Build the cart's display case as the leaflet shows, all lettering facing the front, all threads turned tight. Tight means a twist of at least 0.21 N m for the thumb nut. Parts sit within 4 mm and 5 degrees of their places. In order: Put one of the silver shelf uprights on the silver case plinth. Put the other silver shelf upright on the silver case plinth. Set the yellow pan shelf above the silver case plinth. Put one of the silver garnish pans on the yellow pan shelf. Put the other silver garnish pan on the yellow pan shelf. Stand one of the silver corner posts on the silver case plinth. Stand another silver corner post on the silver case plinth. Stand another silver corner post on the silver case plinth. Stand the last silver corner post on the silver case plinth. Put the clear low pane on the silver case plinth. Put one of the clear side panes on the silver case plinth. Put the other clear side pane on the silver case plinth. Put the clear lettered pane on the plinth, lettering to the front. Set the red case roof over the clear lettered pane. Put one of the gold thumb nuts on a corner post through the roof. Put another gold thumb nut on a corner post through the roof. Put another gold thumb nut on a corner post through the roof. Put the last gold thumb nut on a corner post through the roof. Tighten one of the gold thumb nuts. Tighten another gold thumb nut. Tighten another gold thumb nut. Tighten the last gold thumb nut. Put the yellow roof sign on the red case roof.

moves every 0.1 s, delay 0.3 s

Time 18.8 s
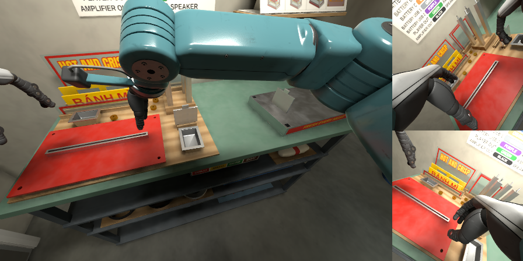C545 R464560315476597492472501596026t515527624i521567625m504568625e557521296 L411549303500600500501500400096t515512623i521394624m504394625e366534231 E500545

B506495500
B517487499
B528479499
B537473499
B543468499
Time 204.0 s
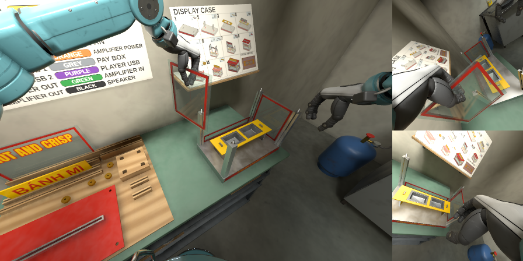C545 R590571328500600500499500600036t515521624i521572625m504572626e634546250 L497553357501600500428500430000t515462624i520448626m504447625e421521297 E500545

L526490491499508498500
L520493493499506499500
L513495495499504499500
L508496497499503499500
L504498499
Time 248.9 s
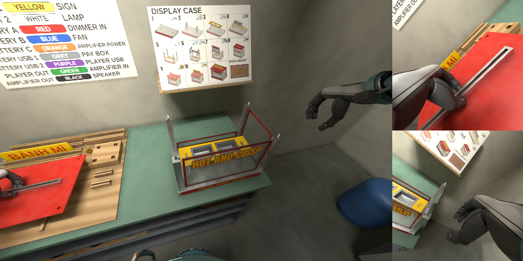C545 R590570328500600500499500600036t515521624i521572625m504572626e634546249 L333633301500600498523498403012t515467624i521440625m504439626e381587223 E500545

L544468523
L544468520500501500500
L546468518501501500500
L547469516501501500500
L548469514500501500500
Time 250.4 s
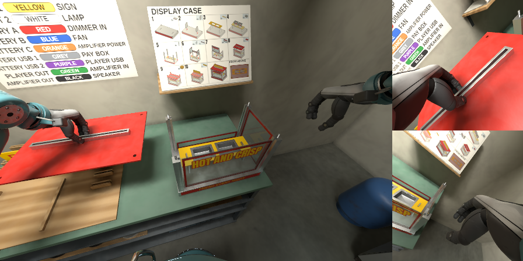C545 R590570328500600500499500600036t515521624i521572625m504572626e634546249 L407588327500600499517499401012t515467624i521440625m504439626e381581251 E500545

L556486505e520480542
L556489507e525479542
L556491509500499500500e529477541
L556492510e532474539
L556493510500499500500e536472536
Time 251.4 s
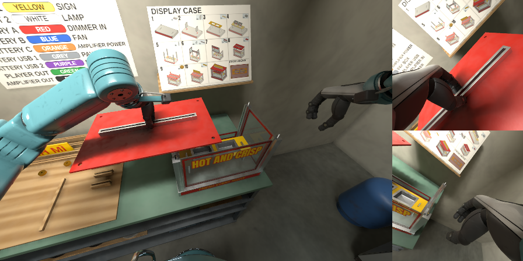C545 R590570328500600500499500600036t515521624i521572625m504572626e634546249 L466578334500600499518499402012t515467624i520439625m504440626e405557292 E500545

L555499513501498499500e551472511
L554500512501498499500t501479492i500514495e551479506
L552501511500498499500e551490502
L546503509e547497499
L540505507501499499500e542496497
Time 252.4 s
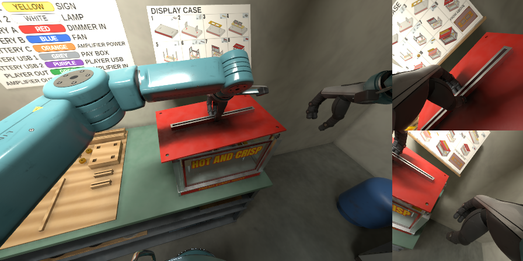C545 R590570328500600500499500600036t515521624i521572625m504572626e634546249 L518581346500600499526499403012t515467624i520440625m504440626e454537301 E500545

L501498500
hold
L500497499
hold
hold
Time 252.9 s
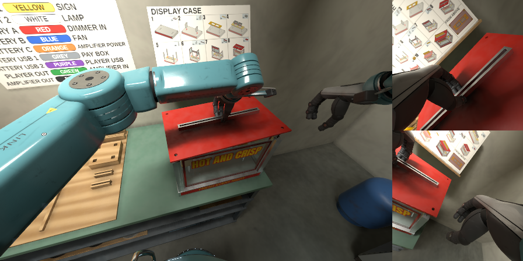C545 R590570328500600500499500600036t515521624i521572625m504572626e634546249 L523583347500600499526499403012t515467624i520439625m504439626e459537300 E500545

L500498500
L500499500500500501500
L500500499500501502500
L501500499500501502500
L501500499500501502500
L500501500500501502500
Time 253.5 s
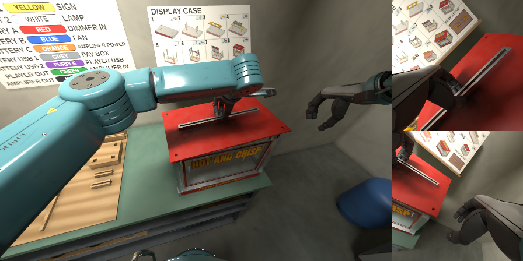C545 R590570328500600500499500600036t515521624i521572625m504572626e634546249 L523583347500600499526500403012t515467624i520439625m504440626e459537300 E500545

L500500500
L500499500500501501500
L500501499
L500503499
L500504499
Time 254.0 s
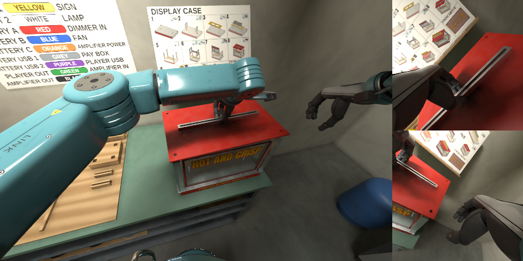C545 R590570328500600500499500600036t515521624i521572625m504572626e634546249 L523585347497600499524500403012t515467624i520439625m504440626e461538300 E500545

L500504500
Lt500479492
hold
hold
hold
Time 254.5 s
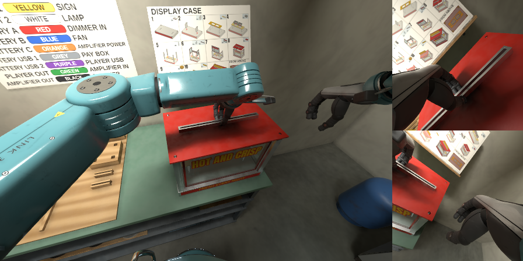C545 R590570328500600500499500600036t515521624i521572625m504572626e634546249 L523588347496600499523500403012t515467624i520439625m504440626e461539300 E500545

hold
L500503499500500501500
L501510499500500502500t500484495i500510497m500507497
L501508499t500495499i500504499m500502499
Lt500501500i500499500m500499500
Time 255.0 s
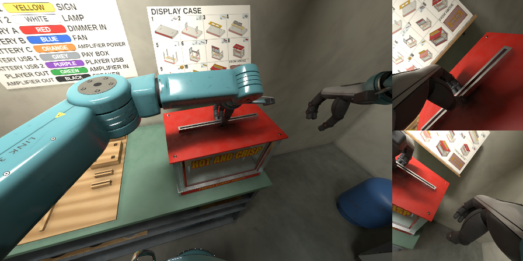C545 R590570328500600500499500600036t515521624i521572625m504572626e634546249 L523588347496600499523500403012t515467624i520440625m504439626e461539300 E500545

Lt500501500
Lt500502500i500498500m500498500
Lt500502500i500498500m500498500
Lt500505500i500494500m500493500
Lt500506500i500493500
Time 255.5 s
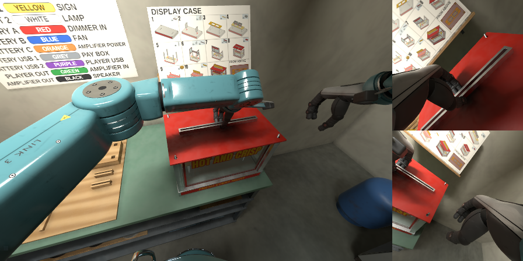C545 R590570328500600500499500600036t515521624i521572625m504572626e634546250 L523591347494600499523501403017t515469624i521437625m504438626e462541300 E500545

Li500495500
hold
hold
Lm500500499
L500498500
L500487500
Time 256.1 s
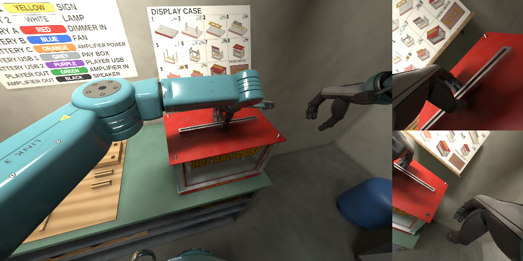C545 R590570328500600500499500600036t515521624i521572625m504572626e634546250 L523591347494600499523501403030t515475624i521431625m504431626e462541300 E500545

L501475500
L502470500
L502474500
L501485500
L500495500
hold
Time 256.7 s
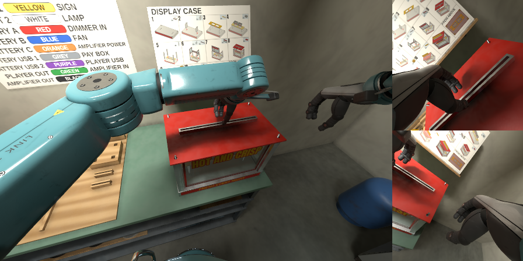C545 R590570328500600500499500600036t515521624i521572625m504572626e634546250 L524582347494600499523501403030t515476624i521431625m504431625e462537300 E500545

hold
B500504500
B502515500
B505529500
B508542499
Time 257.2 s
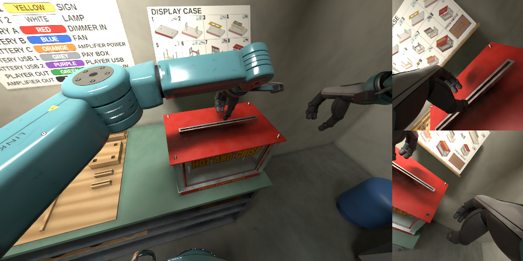C545 R590570328500600500499500600036t515521624i521572625m504572626e634546250 L524578347494600499523501403030t515476624i521431625m504431625e463535299 E500545

B510551499
B510555500
B509553500
B508546499
B507535499
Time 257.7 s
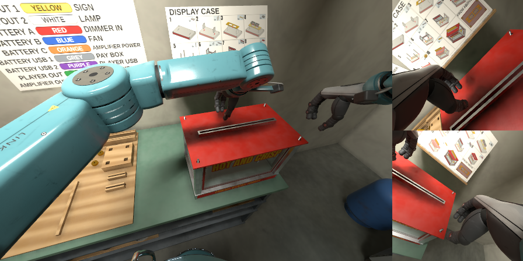C545 R590570328500600500499500600036t515521624i521572625m504572626e637546249 L524578347494600499523501403030t515476624i521431625m504431625e466535299 E500545

L503500500 B504521500
hold
hold
hold
hold
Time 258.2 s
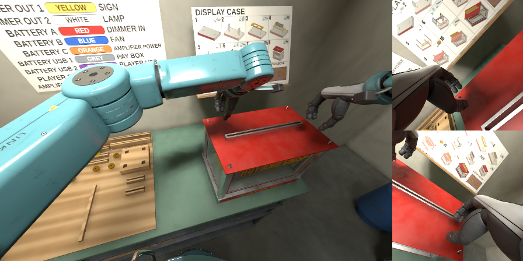C545 R590570328500600500499500600036t515521624i521572625m504572626e635546249 L524578347495600499523500403030t515476624i521431625m504431625e464535299 E500545

hold
hold
hold
hold
hold
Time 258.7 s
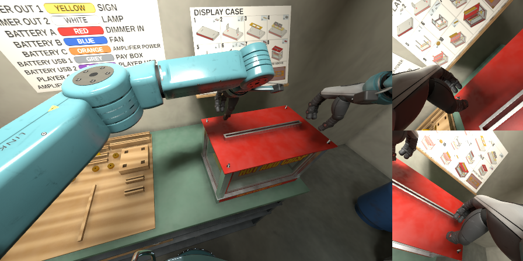C545 R590570328500600500499500600036t515521624i521572625m504572626e634546249 L524578347494600499523501403030t515476624i521431625m504431625e463535299 E500545

L482507498500496500500t500501500i500499500m500499500
L465514496501492499500t500506500i500494500m500494500
L453519495501489499500
L449521494501488499500
L448522494502488499500e456511504
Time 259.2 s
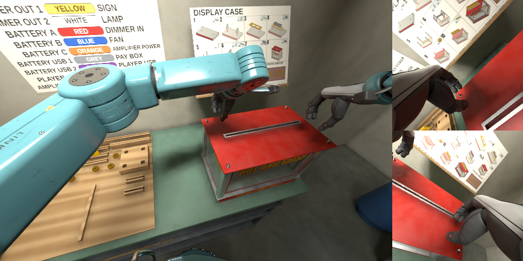C545 R590570328500600500499500600036t515521624i521572625m504572626e634546250 L519580347494600500527501404031t515476624i521430625m504430625e460535300 E500545

L448523494502488499500e457510501
L448523494501488499500e459506498
L448524493501488499500e459502495
L449524494501488499500e461505493
L449524494501489499500e460511490
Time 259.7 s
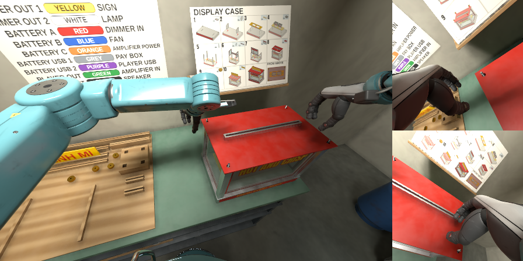C545 R590570328500600500499500600036t515521624i521572625m504572626e634546250 L492591343497600502547504412041t515481624i521425625m504425625e436542303 E500545

L449524494501489500500e462513488
L449524494501488500500e464512486
L449525495501488500500e465512484
L450525496501489499500e466511482
L449525497500489499500e468509481
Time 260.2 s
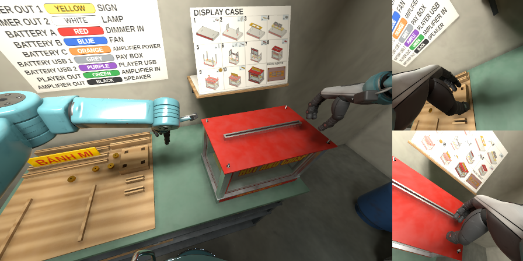C545 R590570328500600500499500600036t515521624i521572625m504572626e634546249 L465604340498600505565505424041t515481624i521425625m504425625e415546298 E500545

L449525497500489500500e471508480
L449525498500490500500e473508479
L449524499500490500500e475507479
L449525499499490500500e478510479
L449524500499490500500
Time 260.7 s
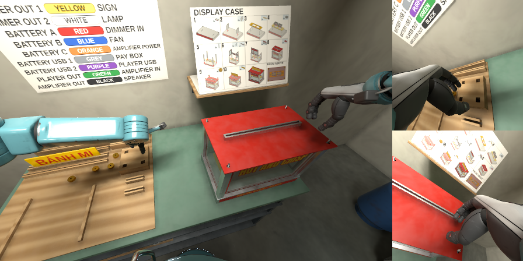C545 R590570328500600500499500600036t515521624i521572625m504572626e634546250 L437618337498600505579504439041t515481624i521425625m504425625e397552288 E500545

L449524501499490499500
L449524501499490499500
L449524501499491500500
L449524501499491500500
L449524501499491500500e494503491
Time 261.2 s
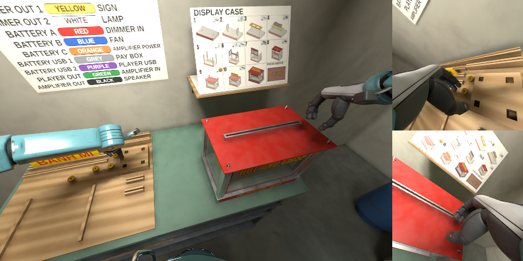C545 R590570328500600500499500600036t515521624i521572625m504572626e634546250 L410631337499600503589502455041t515481624i521425625m504425625e386556277 E500545

L449523501499492499500e497503496
L456519501499493499500
L466515500500494500500
L481508500
L494503500500499500500
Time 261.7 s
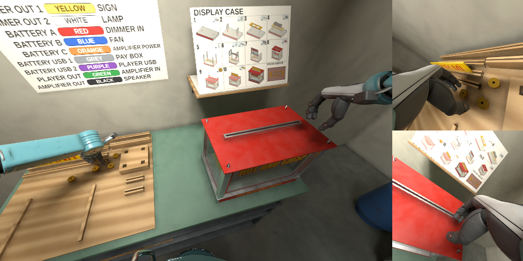C545 R590570328500600500499500600036t515521624i521572625m504572626e634546250 L382644337500600500595500470041t515481624i521425625m504425625e382559271 E500545

hold
L501500500
hold
hold
hold
hold
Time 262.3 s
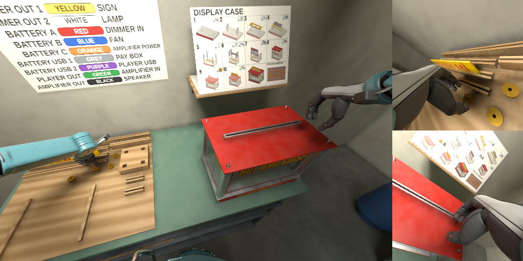C545 R590570328500600500499500600036t515521624i521572625m504572626e634546250 L376647337500600500597500474041t515481624i521425625m504425625e382561270 E500545

L501500500
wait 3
L500511500
L499521500
L499524500
L500521501
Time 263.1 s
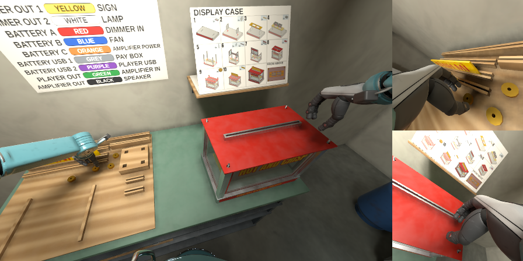C545 R590570328500600500499500600036t515521624i521572625m504572626e634546250 L376647337500600500597500474041t515481624i521425625m504425625e382561270 E500545

L501513500
L500504500
Li501500500
Lt500496500i501503500m500502500
Lt500494500i501505500m500504500
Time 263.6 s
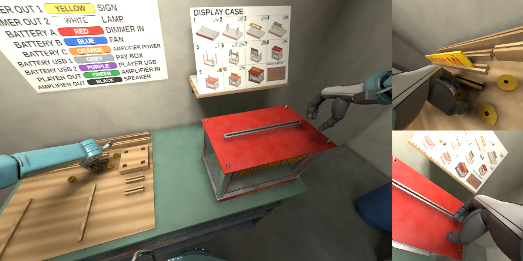C545 R590570328500600500499500600036t515521624i521572625m504572626e634546250 L376657337500600500597500474041t515481624i520426625m504425625e385566273 E500545

Lm500504500
Lt500495500i500505500m500504500
Lt500496500i500505500m500504500
Lt500496500i500505500m500504500
Lt500496500i500505500m500504500
Lt500501500i501500500m500504500
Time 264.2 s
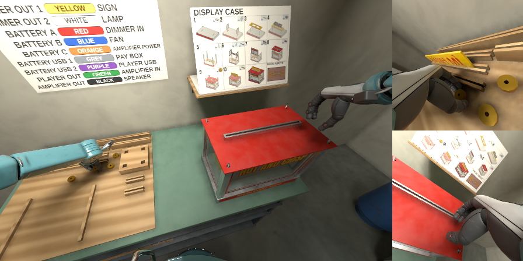C545 R590570328500600500499500600036t515521624i521572625m504572626e634546250 L376657337500600500597500474031t515476624i521431625m504429625e386566273 E500545

Lm500505500
Lt501493499i500504499m500501500
Lt501486497i499508498m500501499
Lt501488497i499507498m500500499
Lt501489497m500502498
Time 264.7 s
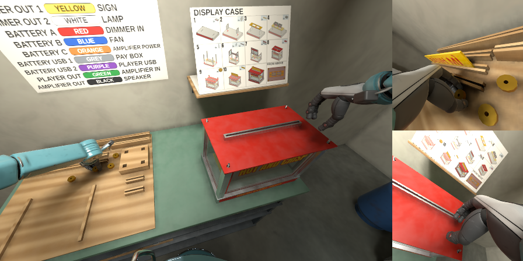C545 R590570328500600500499500600036t515521624i521572625m504572626e634546250 L376657337500600500597500474026t515475625i522434625m504435625e386566273 E500545

Li499507498m500504498
hold
Lm501504499
hold
L500498500
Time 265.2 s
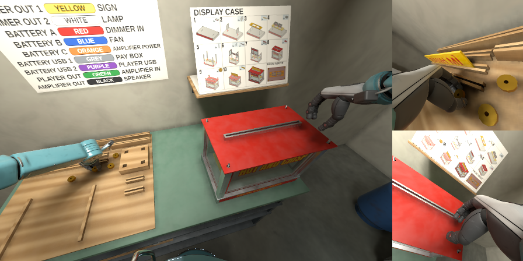C545 R590570328500600500499500600036t515521624i521572625m504572626e634546250 L376657337500600500597500474022t515471624i521435625m504433625e386566272 E500545

L501486500t500489497i500508498m500504499
L503473501500501500500
L512466504500505500500t500488497e490481496
L524465506499509500500t501487497i499509498e494481500
L535465508499511500500t502486496i499509497m500505498e498484504
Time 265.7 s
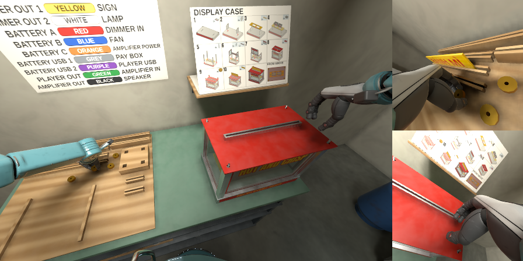C545 R590570328500600500499500600036t515521624i521572625m504572626e634546249 L376653337500600500596500474022t515471624i521436625m504433625e385565272 E500545

L541467509499512500500i499510497
L544469510499512500500
L546471510500511500500
L548472509500511500500
L548473509500511499500e512490516
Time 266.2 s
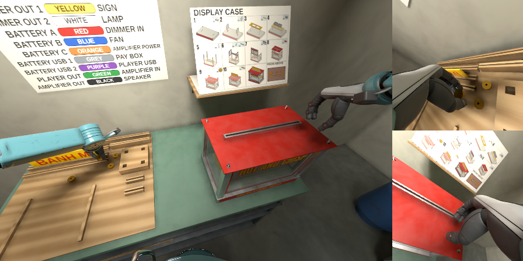C545 R590570328500600500499500600036t515521624i521572625m504572626e634546250 L392635341500600499590500457021t514471624i521436625m504433625e382557272 E500545

L548473509500511499500e514490517
L547473508500511500500e516490518
L548474507499510500500e519491519
L549475507499510500500e521491519
L549474506500511500500e522490518
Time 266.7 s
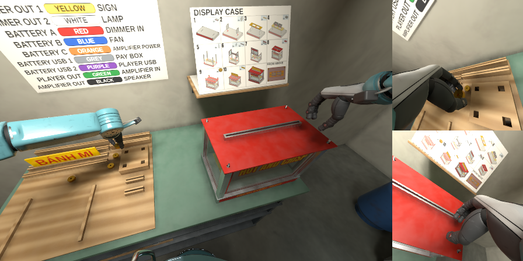C545 R590570328500600500499500600036t515521624i521572625m504572626e634546250 L417620346500600500579500439021t514471624i521436625m504433625e387552279 E500545

L548474505500511500500e524490518
L549475505500510499500e525490517
L549476506500510499500e528490517
L550476505500511500500e530489516
L550476504500511500500e532489515
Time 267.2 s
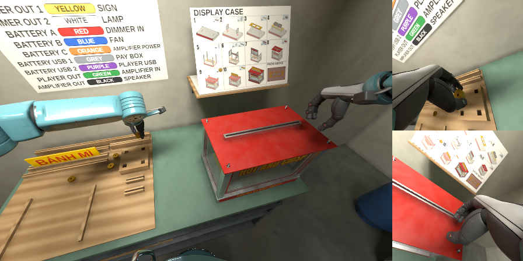C545 R590570328500600500499500600036t515521624i521572625m504572626e634546250 L443606350499600499566500425021t514471624i521436625m504433625e399547290 E500545

L550477503500510500500e532489513
L551478503500510500500e535490512
L552480503500510499500e536492510
L552482502500510499500e538491508
L551485501501510500500e539492506
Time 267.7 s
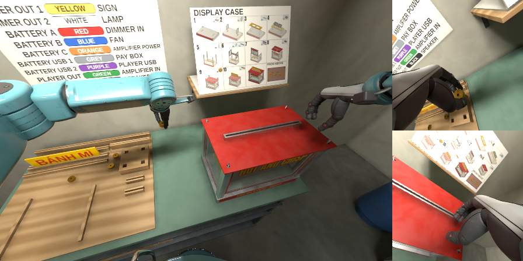C545 R590570328500600500499500600036t515521624i521572625m504572626e634546250 L470594352499600499551499414021t514471624i521436625m504433625e415541298 E500545

L549487502501510500500e539493504
L544491502501508499500
L538495501501506499500
L531497500500505499500
L524498500500504500500
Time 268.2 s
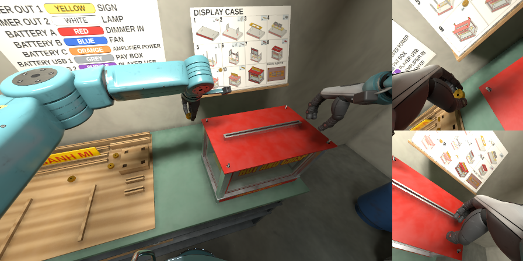C545 R590570328500600500499500600036t515521624i521572625m504572626e634546250 L497585354500600499534500406021t514471624i521436625m504433625e436537303 E500545

L516500500501503500500
L509500500
hold
hold
L500500500
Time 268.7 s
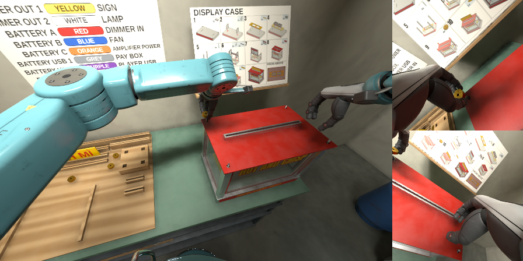C545 R590570328500600500499500600036t515521624i521572625m504572626e634546250 L511584354500600500527500404021t514471624i521436625m504433625e449537302 E500545

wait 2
L501502500
L502504500
L502505500
L502504499
L502506499
L501509500
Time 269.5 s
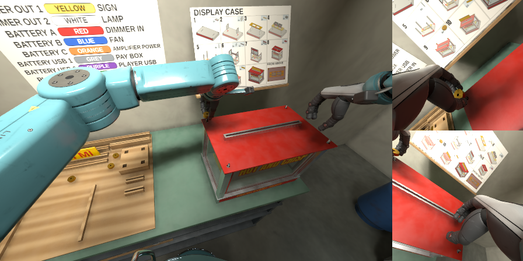C545 R590570328500600500499500600036t515521624i521572625m504572626e634546250 L512585354500600500527500404021t514471624i521436625m504433625e450537302 E500545

hold
L499504500
hold
hold
L499502500
